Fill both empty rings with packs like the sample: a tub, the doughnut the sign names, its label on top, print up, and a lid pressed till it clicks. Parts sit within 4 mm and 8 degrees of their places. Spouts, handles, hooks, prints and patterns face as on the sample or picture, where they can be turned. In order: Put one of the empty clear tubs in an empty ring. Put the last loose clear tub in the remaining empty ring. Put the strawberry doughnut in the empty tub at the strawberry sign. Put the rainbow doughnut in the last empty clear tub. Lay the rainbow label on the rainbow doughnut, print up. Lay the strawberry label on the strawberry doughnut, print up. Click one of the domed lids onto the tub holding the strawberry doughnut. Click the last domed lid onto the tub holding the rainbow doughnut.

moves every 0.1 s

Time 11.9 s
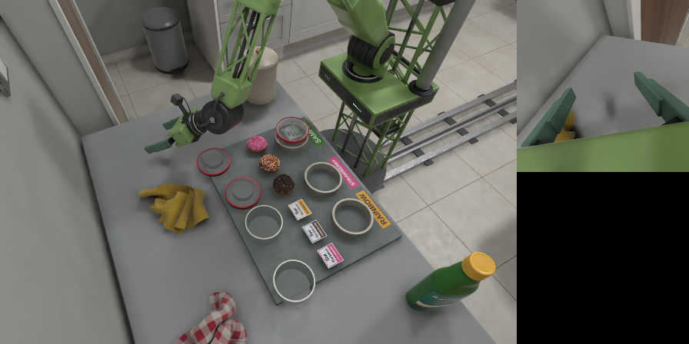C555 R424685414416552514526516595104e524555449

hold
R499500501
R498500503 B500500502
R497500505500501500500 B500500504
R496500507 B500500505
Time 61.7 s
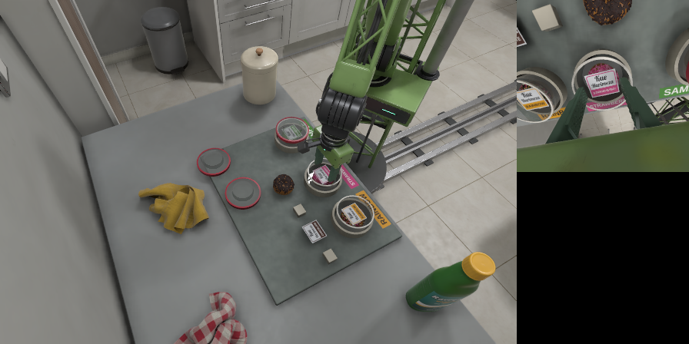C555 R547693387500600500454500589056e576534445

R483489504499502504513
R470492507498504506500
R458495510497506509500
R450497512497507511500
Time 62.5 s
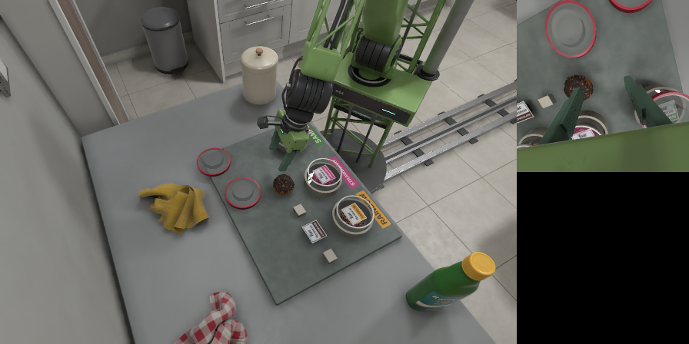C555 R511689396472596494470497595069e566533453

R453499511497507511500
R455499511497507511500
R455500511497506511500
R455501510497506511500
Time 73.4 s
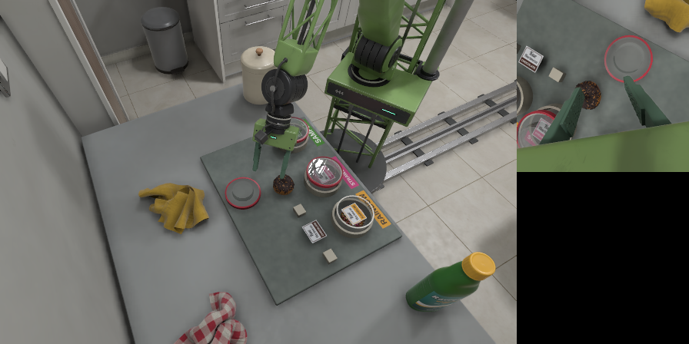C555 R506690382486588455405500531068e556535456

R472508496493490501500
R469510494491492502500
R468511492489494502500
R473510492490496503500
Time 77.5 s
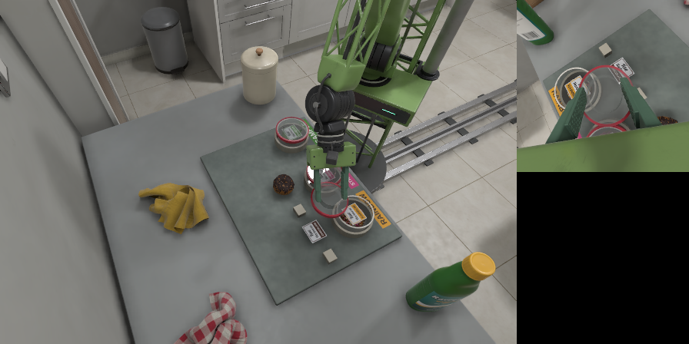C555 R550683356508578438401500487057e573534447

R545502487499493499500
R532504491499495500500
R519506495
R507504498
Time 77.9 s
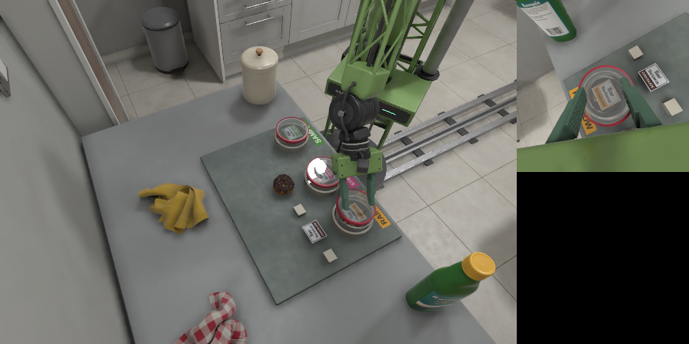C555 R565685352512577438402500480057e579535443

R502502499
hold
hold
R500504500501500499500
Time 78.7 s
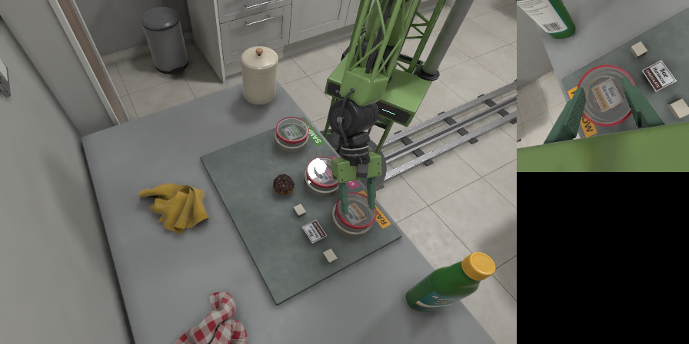C555 R565689352513578439402501480060e578537439

R500505500500500500505
hold
hold
hold
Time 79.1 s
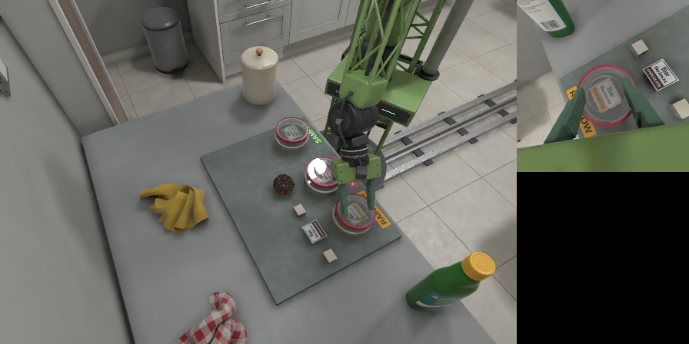C555 R565690352513578439402501480060e577537438

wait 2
R500503499
R501506498
R501510497
R501514496
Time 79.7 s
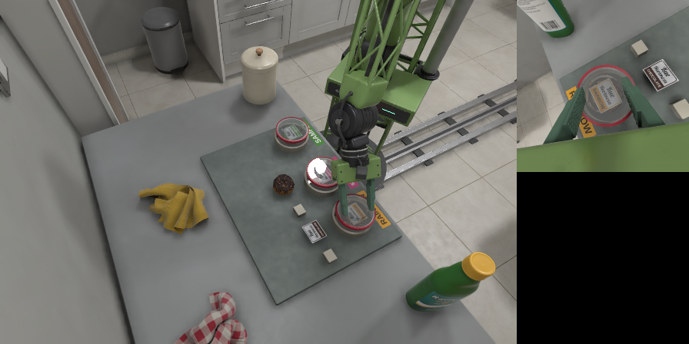C555 R565690351513577438402500480061e577538438

R501517495
R501518495
R501518495
R501517495
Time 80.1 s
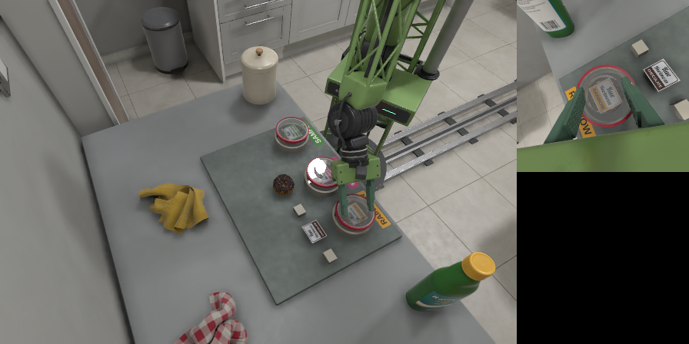C555 R565691351513577437402500480060e576538437

R501511496
R501506498
R500501499
R500498500
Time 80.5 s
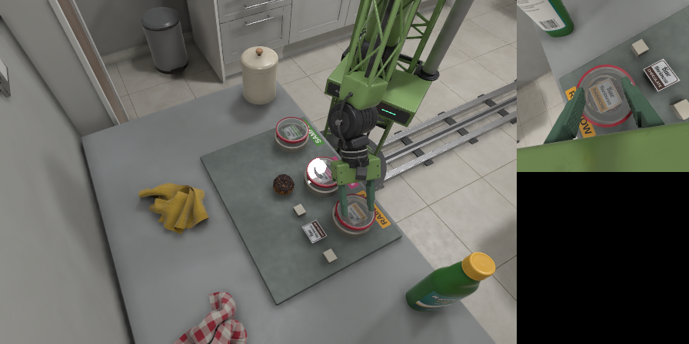C555 R565691351513578438402501480060e577538438

R500496501
R500495501
hold
hold
hold
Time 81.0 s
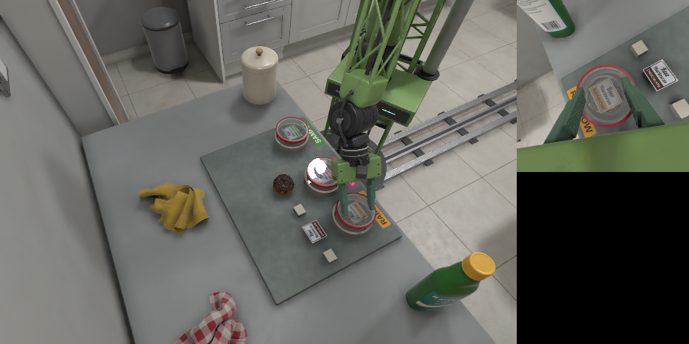C555 R565689351513578439402501480060e577537439

R500502500
R499504500
R499504499
R499502500500500500510
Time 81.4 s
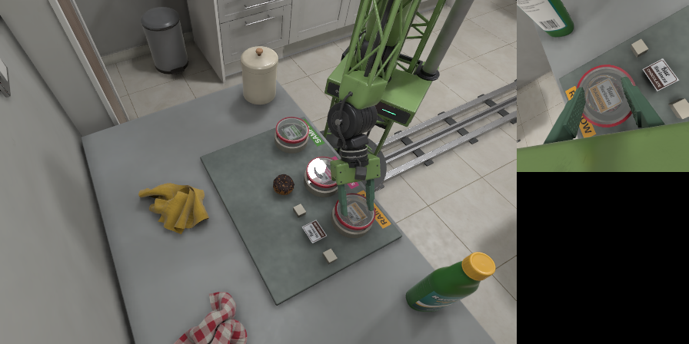C555 R565690351513578439402501480060e577538438

R500501500500500500508
hold
hold
hold
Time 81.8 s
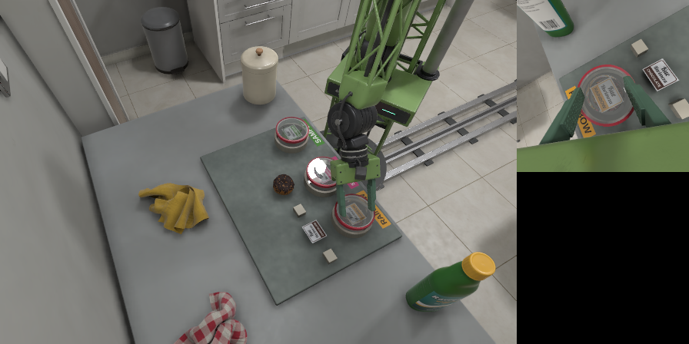C555 R565690351513578439402501480068e577538438

hold
R500495500
R500486501
R499471506
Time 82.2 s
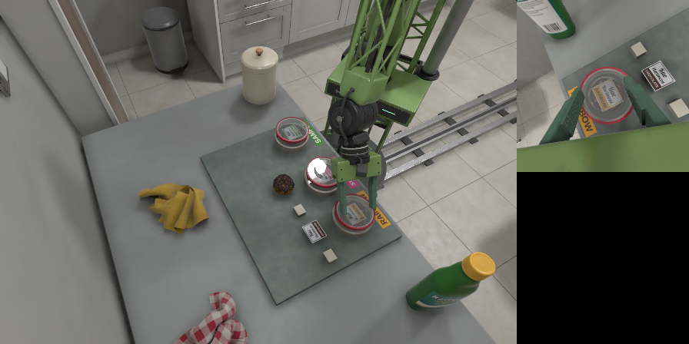C555 R565686352513578439402501480068e578536440

R497460512
R496456518
R496460518
R497470514
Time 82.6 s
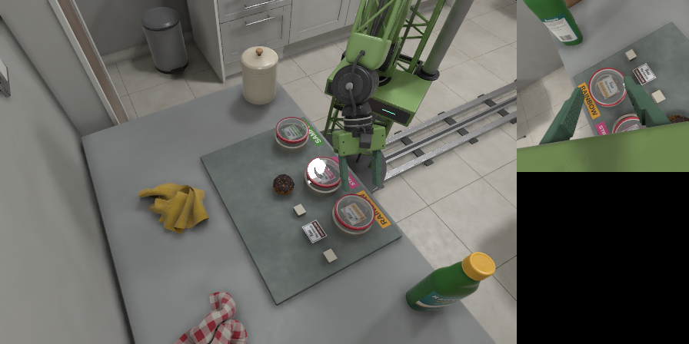C555 R563668359513578438402501480068e583527458

R498482509
R499492504
hold
hold
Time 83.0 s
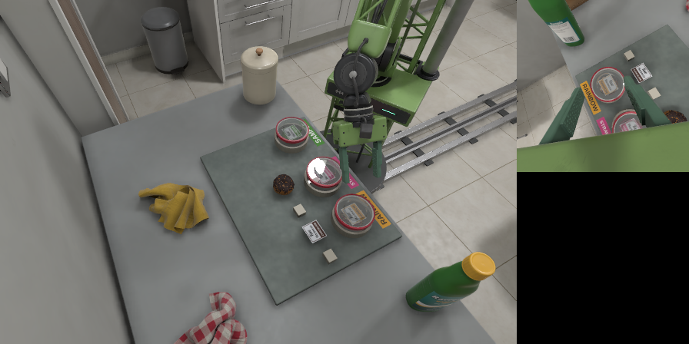C555 R563665361513578439402501480068e585524463

hold
hold
hold
hold
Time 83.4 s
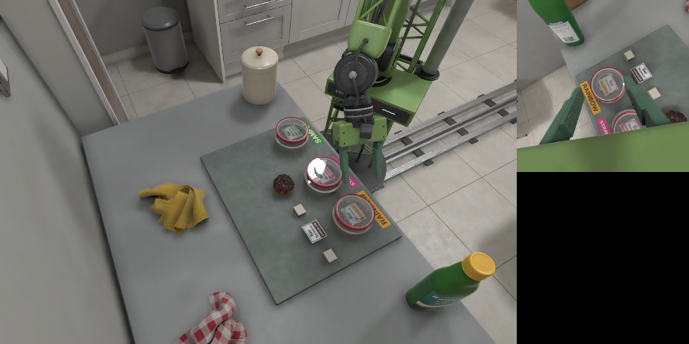C555 R563665361513578439402501480068e585524463

hold
hold
hold
hold
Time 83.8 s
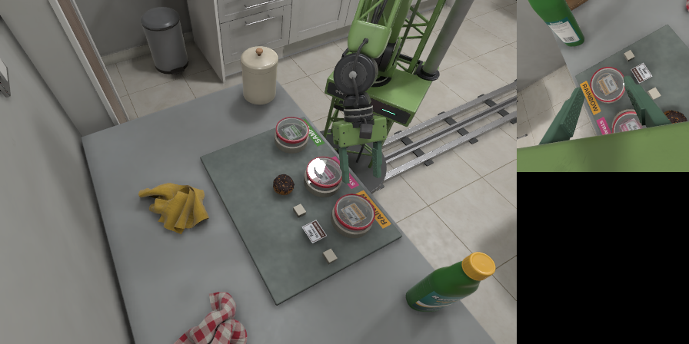C555 R563665361513578439402501480068e585524463

done
